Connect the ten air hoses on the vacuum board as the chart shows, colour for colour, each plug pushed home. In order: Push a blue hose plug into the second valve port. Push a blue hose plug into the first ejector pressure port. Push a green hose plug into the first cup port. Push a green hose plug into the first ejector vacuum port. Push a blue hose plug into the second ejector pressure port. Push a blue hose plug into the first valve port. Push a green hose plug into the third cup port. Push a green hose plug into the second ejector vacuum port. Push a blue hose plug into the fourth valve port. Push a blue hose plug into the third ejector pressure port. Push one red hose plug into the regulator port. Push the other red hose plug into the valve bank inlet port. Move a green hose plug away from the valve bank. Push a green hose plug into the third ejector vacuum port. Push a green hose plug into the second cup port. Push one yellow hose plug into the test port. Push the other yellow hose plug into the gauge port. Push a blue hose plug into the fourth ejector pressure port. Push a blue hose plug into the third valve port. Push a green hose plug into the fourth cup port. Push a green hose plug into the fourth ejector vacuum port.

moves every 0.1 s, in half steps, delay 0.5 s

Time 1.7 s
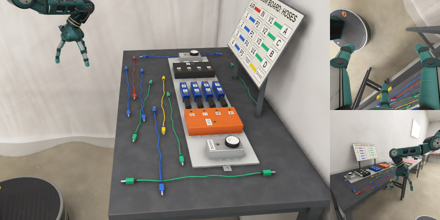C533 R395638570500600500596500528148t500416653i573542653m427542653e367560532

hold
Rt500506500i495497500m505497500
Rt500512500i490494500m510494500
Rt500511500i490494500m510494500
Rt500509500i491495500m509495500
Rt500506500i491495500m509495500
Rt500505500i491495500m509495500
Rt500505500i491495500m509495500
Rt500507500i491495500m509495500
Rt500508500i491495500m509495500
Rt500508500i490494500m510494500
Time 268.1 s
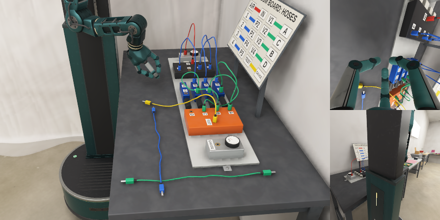C533 R487643543555582517582452469025t500479653i518510653m482510653e410589554

R502484518519510507500
R500494507
hold
R500500500500500500500
hold
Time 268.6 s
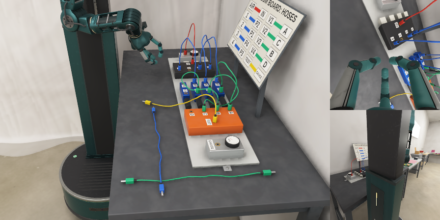C533 R487632560554581524560483422025t500479653i518510653m482510653e405589556

hold
hold
B505500500
B515500500
B529500499
B541500498
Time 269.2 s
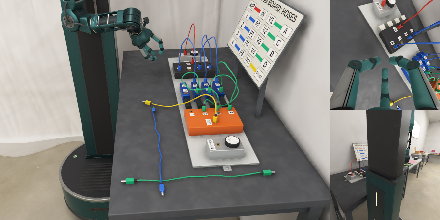C533 R487630562553580528557491418025t500479653i518510653m482510653e406589556

B551500498
B558500498
B563500498
B565500498
B564500498
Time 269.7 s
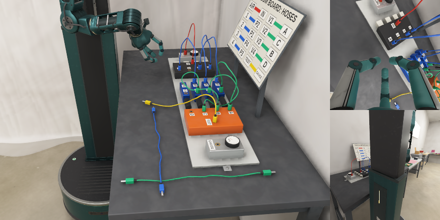C533 R488630555553580527557490418025t500479653i518510653m482510653e406589550

B560500499
B552500499
B543500499
B532500499
B520500500
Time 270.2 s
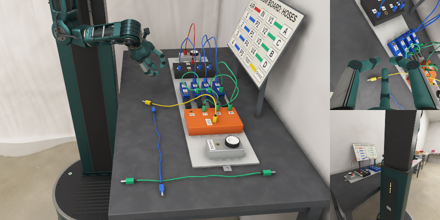C533 R490630522553580528557491418025t500479653i518510653m482510653e408589519

B509500502
B508500511
B516500526
B528501542
B538502555
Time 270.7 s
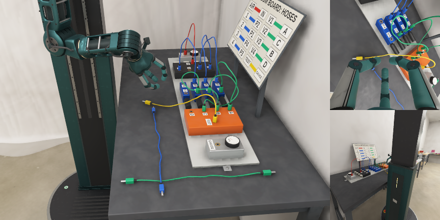C533 R491630497553580528556491418025t500479653i518510653m482510653e410589493

B545502564
R501502494 B549503570
B550503573
B548503570
B544503563
